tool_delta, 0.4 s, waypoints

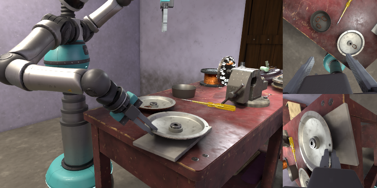R 31 268 568, 62 71 35, -63 71 -33, 4. L 111 -37 1049, 0 100 0, -3 0 -100, 80. Camera 313, 0 27 96, 100 0 0

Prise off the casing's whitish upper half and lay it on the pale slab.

R501506505501501500497 L500500500
